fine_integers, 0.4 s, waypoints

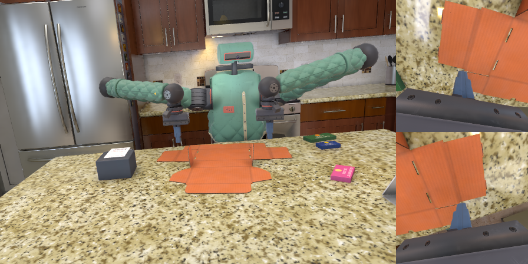R 663 -264 968, 1 0 -100, -1 -100 0, 0. L 664 138 969, 1 0 -100, -1 -100 0, 0. Base. Camera 1870 1 1307, -96 -14 -24, -12 99 -8
66280,-26402,96825,-31410,154,-122,0,66430,13766,96891,31400,-81,126,0,0,0,0

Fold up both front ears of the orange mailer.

62808,-26808,92624,-31410,151,-8,0,62940,14160,92703,31401,-67,25,0,-4,-2,4
